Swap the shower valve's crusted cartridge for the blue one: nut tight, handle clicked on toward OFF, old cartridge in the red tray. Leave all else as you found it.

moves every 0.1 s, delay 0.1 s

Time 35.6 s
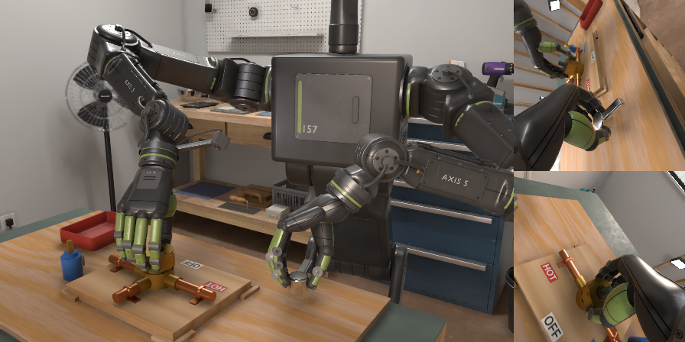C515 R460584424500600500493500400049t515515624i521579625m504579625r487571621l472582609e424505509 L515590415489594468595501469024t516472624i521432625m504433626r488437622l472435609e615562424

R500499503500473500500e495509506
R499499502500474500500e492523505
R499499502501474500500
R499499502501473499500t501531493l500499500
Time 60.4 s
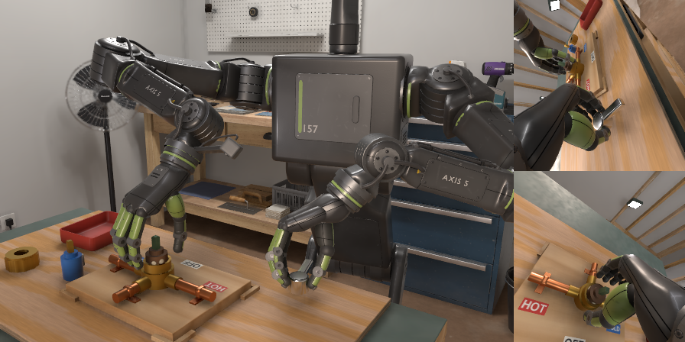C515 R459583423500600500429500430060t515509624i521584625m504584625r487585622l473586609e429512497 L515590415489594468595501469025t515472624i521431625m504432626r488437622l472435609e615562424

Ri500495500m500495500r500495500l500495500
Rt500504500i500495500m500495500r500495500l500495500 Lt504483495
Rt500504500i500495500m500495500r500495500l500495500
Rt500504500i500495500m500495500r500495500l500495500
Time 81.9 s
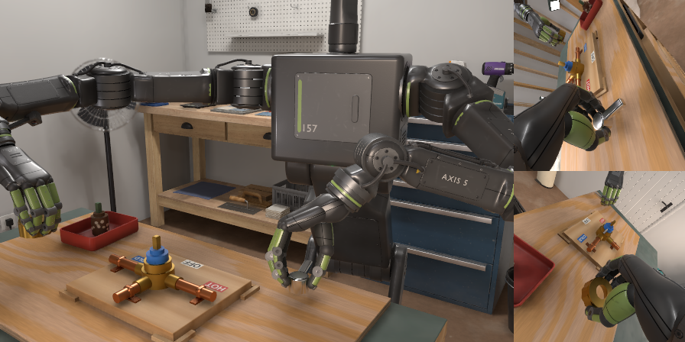C515 R407576444500600500593500462049t515516624i521580625m503580625r487573622l473585610e420523513 L515590415489594468595500469024t516472624i521432625m504433625r488437622l472435609e615562424

R549489483500472500500
R551492483500471500500
R551494482500472500500t501527494m502488498
R552494482500472500500e520496463
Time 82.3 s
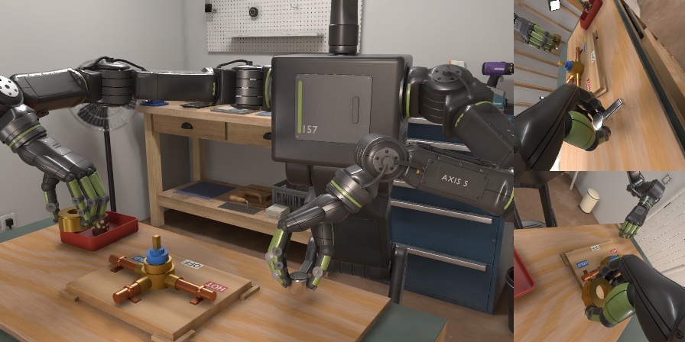C515 R429572436500600499600500505049t515516624i521580625m503580625r487573622l473585610e425522500 L515590415489594468595500469024t516472624i521432625m504433625r488437622l472435609e615562424

R551494482500472500500e524495462
R550495483500471500500e528497461
R544499485500470500500e532498460
R534503489500471500500
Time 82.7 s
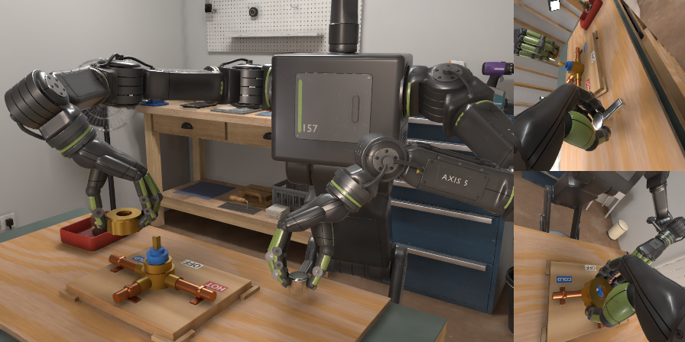C515 R451570427500600500588500548049t515516624i521579625m504580626r487573622l473585610e437521484 L515590415489594468595500469024t516472624i521432625m504433625r488437622l472435609e615562424

R521508493500475500500
R511511497500482500500
R504511500500491500500
R500506502500497500500
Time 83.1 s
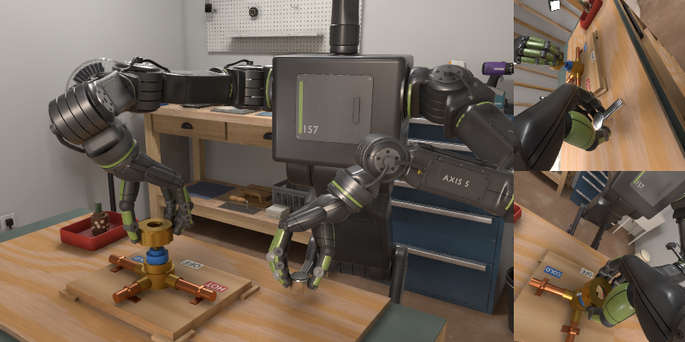C515 R459574424500600500568500573049t515516624i521579625m504580626r487573622l473585610e444522477 L515590415489594468595501469024t516472624i521432625m504433625r488437622l472435609e615562424

R499502502
hold
hold
R501498501
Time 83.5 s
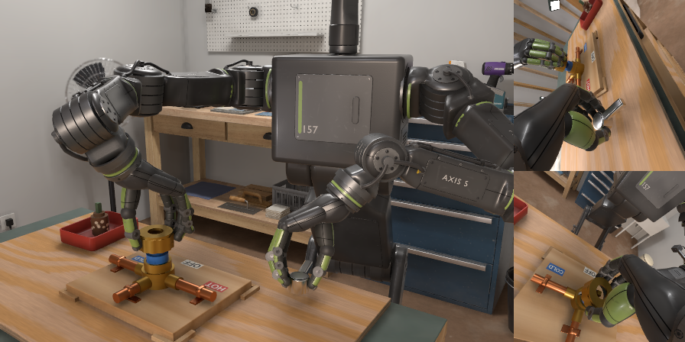C515 R459576424500600500566500575049t515516624i521579625m504580626r487573622l473586610e444523477 L515590415489594468595501469024t516472624i521432625m504433625r488437622l472435609e615562424

R501500501499500500500
R501503501499500499500
R500507501499500498500
R500510501499500498500
R500510501
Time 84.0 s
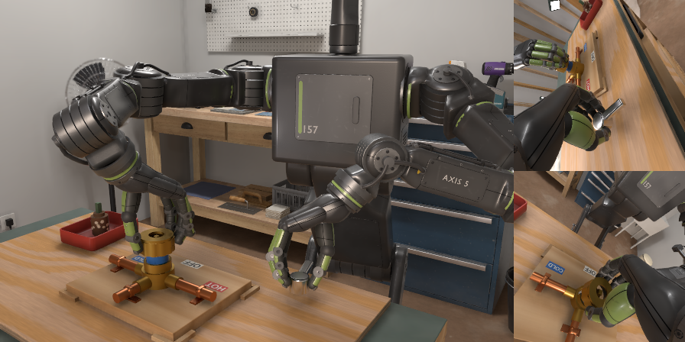C515 R459578424502600499566500575049t515516624i521579625m504580626r487573622l473586610e444525477 L515590415489594468595501469024t516472624i521432625m504433625r488437622l472435609e615562424

R501508501
R501507501
R501505502
hold
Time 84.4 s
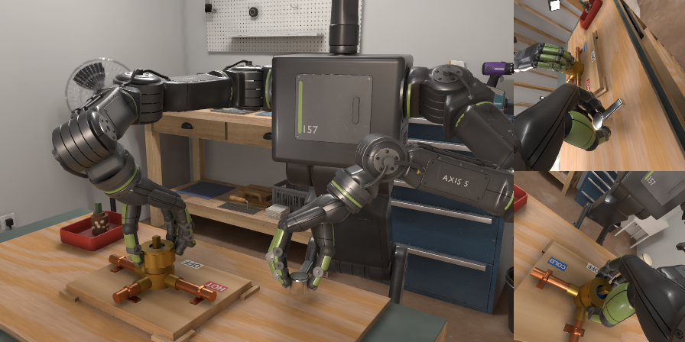C515 R459582424503600499566499575049t515516624i521579625m504580626r487573622l473586610e444527477 L515590415489594468595501469024t516472624i521432625m504433625r488437622l472435609e615562424

R500502501
Lt501483495i499514496m501504499
hold
hold
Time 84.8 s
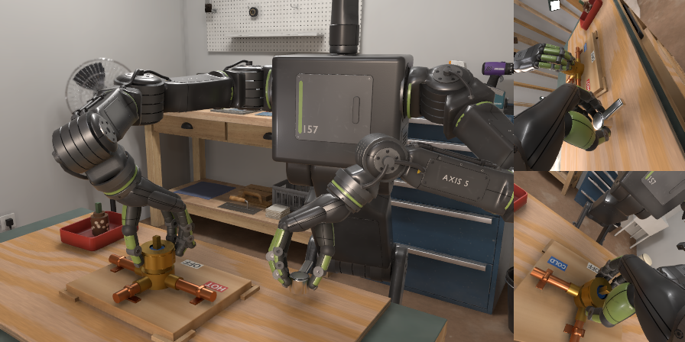C515 R459582424503600499566499575049t515515624i521579625m504580626r487573622l473586610e444527476 L515590415489594468595501469024t515472624i521432625m504433625r488437622l472435609e615562424

hold
hold
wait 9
Lt503483495
hold
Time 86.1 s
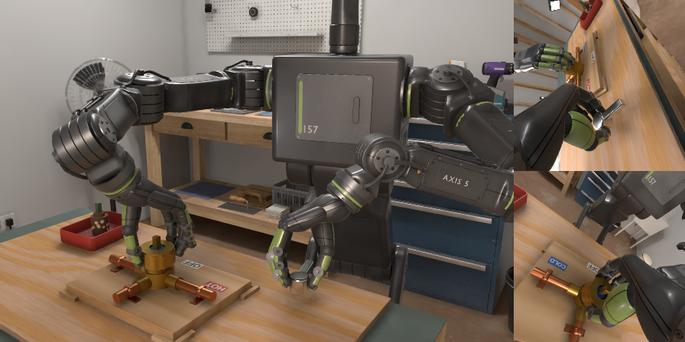C515 R459582424503600499566499575049t515515624i521579625m504580626r487573622l473587610e444527476 L515590415489594468595501469024t515472624i521432625m504433626r488437622l472435609e615562424

hold
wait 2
Rt500528494m500488497
hold
hold
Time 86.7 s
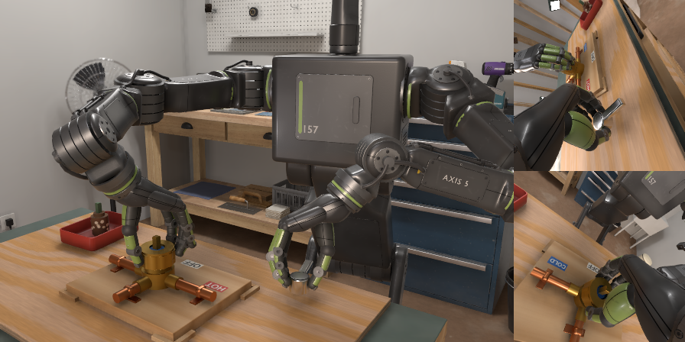C515 R459582424503600499566499575049t515515624i521579625m504580626r487573622l473587610e444527476 L515590415489594468595501469025t516472624i521432625m504433626r488437622l472435609e615562424

hold
hold
hold
hold
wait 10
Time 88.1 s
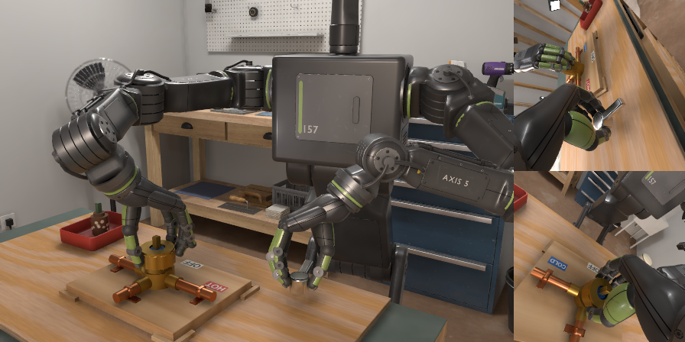C515 R459582424503600499566499575049t514515624i521579625m503580626r487573622l473587610e444527476 L515590415489594468595501469025t516472624i521432625m504433626r488437622l472435609e615562424

Rt502528494
R500502502500498500500
R500502502500494500500
R500502501500490500500
R500501500500485500500
R501501500500482500500e515498489
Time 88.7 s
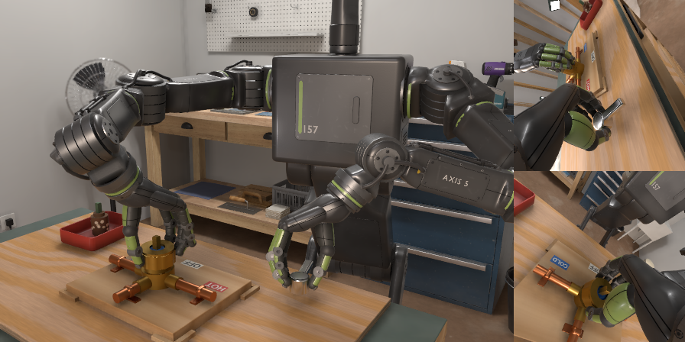C515 R459583424503600499560499580049t514515624i521579625m503580626r487573622l473587610e446528475 L515590415489594468595501469025t516472624i521432625m504433626r488437622l472435609e615562424

R501502501499481501500
R501502501499482501500e510494492
R500501501500486500500e510491494
R499501500500493500500
